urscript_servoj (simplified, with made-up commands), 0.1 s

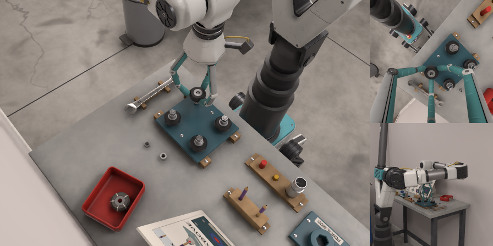R joints 104 29 -89 119 -82 91 -104, 370 -10 64, 0 0 -100, 97 26 0, 35, tips 0 -24 199, 21 12 199, -21 12 199. Torso joints 263. Camera 720 312 705, -36 -37 -86, -77 63 6
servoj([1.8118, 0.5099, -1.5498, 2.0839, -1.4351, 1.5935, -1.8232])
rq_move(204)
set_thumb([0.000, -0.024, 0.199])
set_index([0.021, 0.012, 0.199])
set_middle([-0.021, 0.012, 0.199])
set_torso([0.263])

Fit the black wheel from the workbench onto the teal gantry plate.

servoj([1.8013, 0.5081, -1.5579, 2.0848, -1.4502, 1.5863, -1.8216])
rq_move(225)
set_thumb([0.000, -0.016, 0.197])
set_index([0.012, 0.007, 0.196])
set_middle([-0.011, 0.006, 0.196])
